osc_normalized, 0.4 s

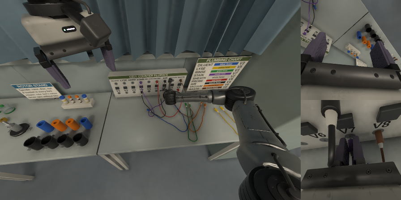R 589 -513 65, 70 -50 -50, -58 -82 1, 12. L 471 -76 477, 0 0 -100, 0 100 0, 94. Base. Camera 220 -51 605, 51 -44 -74, -65 -76 0

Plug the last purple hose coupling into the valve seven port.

[0.104, -0.073, 0.027, -0.015, -0.028, 0.004, 0.99, 0.000, 0.000, 0.000, 0.000, 0.000, 0.000, -1.00, 0.000, 0.000, 0.000]
